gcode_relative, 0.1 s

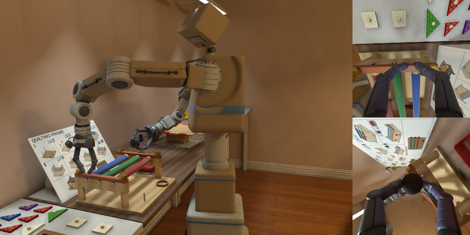R 414 -73 157, 58 76 -29, -56 12 -82, 35, tips 0 -24 145, 0 27 146. L 487 319 155, 0 0 -100, 98 -20 0, 13, tips 0 16 146, 0 -14 146. Base. Camera -51 1306 548, 17 -97 -18, -98 -17 -3

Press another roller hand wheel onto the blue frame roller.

T1 G91 G1 X0.0 Y0.0 Z0.0 A0.0 B0.0 C0.0 S20.4
T1 M100 (thumb) 0.0 -5.7 4.1
T1 M100 (index) 0.0 7.5 7.0
T2 G91 G1 X0.0 Y0.0 Z0.0 A0.0 B0.0 C0.0 S13.9
